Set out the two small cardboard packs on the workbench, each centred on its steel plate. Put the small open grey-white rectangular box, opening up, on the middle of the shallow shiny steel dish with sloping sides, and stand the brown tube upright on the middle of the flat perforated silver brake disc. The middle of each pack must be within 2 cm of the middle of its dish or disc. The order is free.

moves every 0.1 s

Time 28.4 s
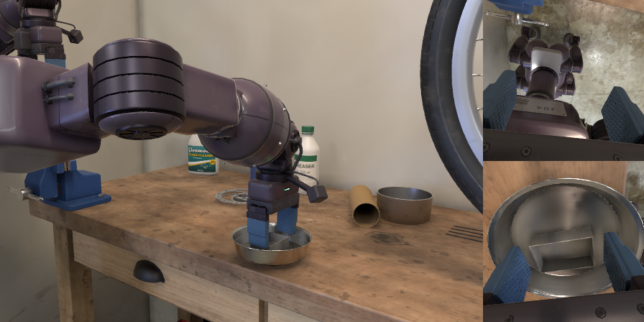C511 R515571448500600501439501421080e470503376 L392503496501600501579500439094e337475561

R500468509499493499500
R500477518499490499500
R499486531498486498500
R499492541498484497500
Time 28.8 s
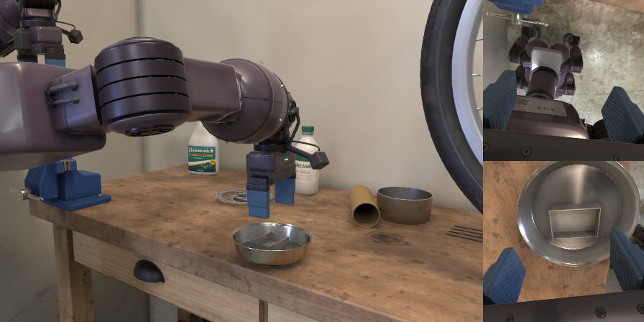C511 R515561455502600499451500413093e472503380 L392503496501600501579500439094e337475561

R498496545498482497500
R498499544499481497500
R499501542499482496500e513506534
R499502541499482496500e510504532
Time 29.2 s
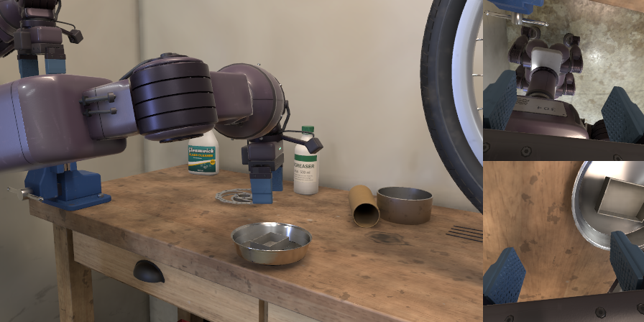C511 R514560473507600498475500403093e479507394 L392503496501600501579500439094e337475561

R499502540500481496500
R498503539500481497500
R499502538500481496500
R499502538500481496500
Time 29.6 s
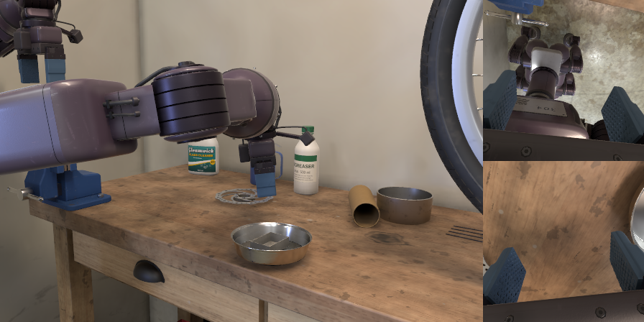C511 R513561490513599500503500400093e482510407 L392503496501600501579500439094e337475561

R499502537501482496500
R499502537501482496500
R498503537501481497500
R498503537501481497500
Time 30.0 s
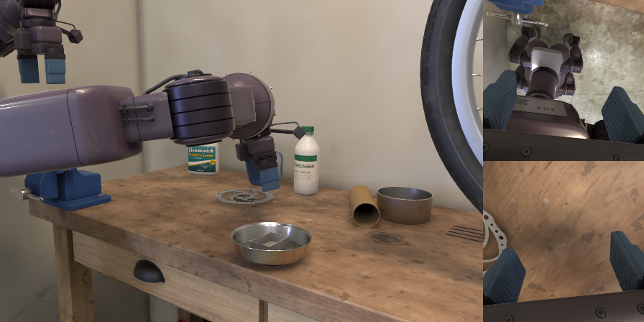C511 R513562506517598505530500405093e483513419 L392503496501600501579500439094e337475561

R499503536502482496500e500503527
R499502537502482496500
R498502537502481497500
R497502538502481497500
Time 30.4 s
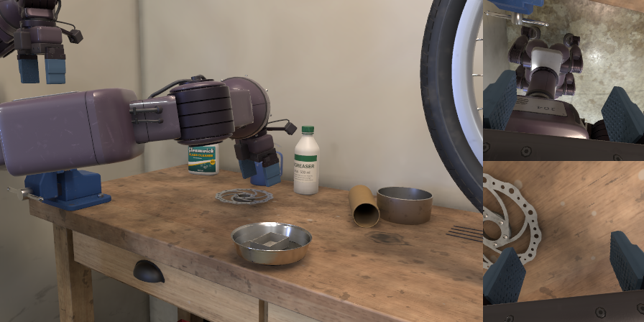C511 R512563522519597512554500416093e483515431 L392503496501600501579500439094e337475561

R498502538503481497500
R498502540503481497500
R498503540503482497500
R498503541503482497500
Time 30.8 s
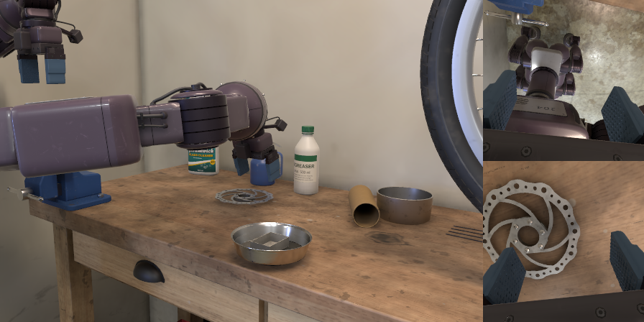C511 R511564538519596521575500434093e481518444 L392503496501600501579500439094e337475561

R497503543503481498500e488506536
R497504545503481498500
R497505546504482498500
R497507546504483498500
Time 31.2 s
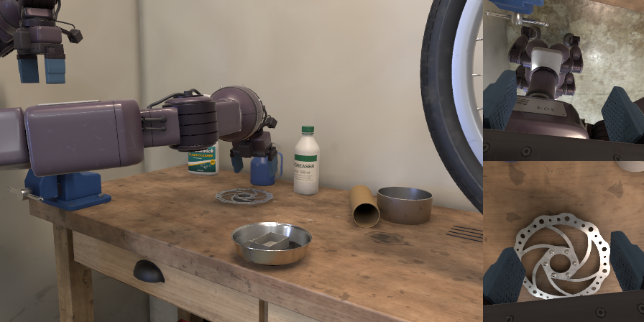C511 R510566556514594530590500457093e475522461 L392503496501600501579500439094e337475561

R498512539503485499500
R497515529502488499500
R499517515502492499500
R500517505502495499500
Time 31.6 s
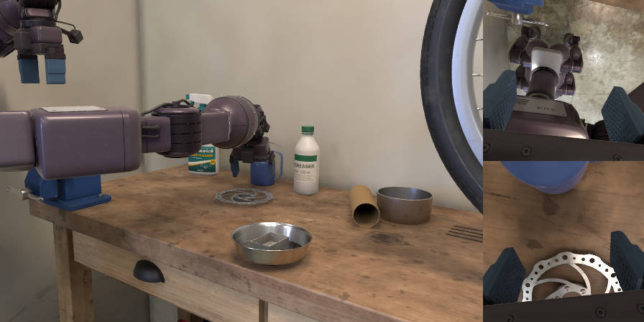C511 R509572569509593535597500474093e467528474 L392503496501600501579500439094e337475561

R501513500
hold
hold
R500499500500500500500
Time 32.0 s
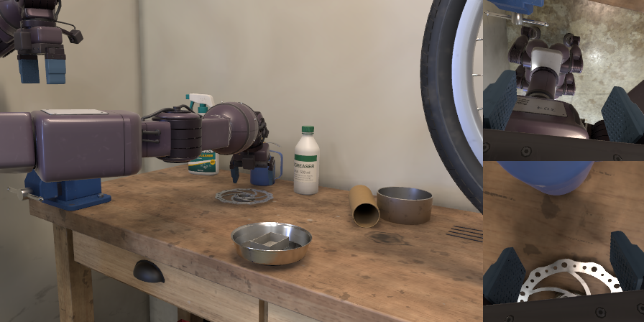C511 R509575569509593536597500476093e467529474 L392503496501600501579500439094e337475561

hold
hold
R499505501
R497509502
